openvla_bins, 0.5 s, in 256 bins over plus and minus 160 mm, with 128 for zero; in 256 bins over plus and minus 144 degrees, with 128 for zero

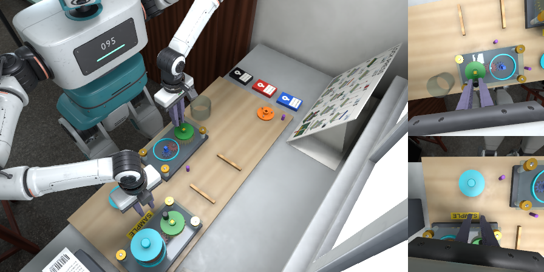R -175 215 879, 0 56 83, 73 -56 39, 26. L -89 -55 1009, 0 57 82, -63 64 -44, 16. Base. Camera 909, 0 -57 -82

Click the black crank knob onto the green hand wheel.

128 128 128 128 128 128 51 127 133 136 128 128 128 1 128 128 128
